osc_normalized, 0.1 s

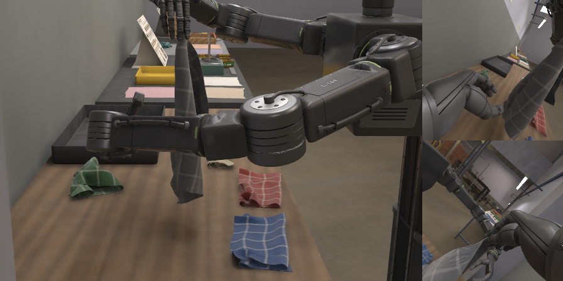R 462 -27 440, -11 49 -86, -20 84 51, 0, tips 12 38 105, 20 43 106, 4 41 106, -11 38 102, -23 40 92. L 539 91 233, -63 -62 -46, -70 71 0, 27, tips 12 -20 104, 18 -59 105, 3 -59 105, -10 -60 102, -23 -61 92. Base. Camera 445 1259 570, -4 -96 -27, -100 3 1

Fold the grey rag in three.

[0.019, -0.001, 0.002, 0.000, 0.001, -0.043, 1.00, 0.000, 0.000, 0.000, 0.000, 0.000, 0.000, 0.000, 0.000, 0.000, 0.000, 0.000, 0.000, 0.000, 0.000, 0.000, -0.001, 0.006, 0.008, -0.013, 0.001, 0.018, 0.33, 0.000, 0.000, 0.000, 0.000, 0.000, 0.000, 0.000, 0.007, 0.000, 0.000, 0.000, 0.000, 0.000, 0.000, 0.000, 0.000, 0.000, 0.000]
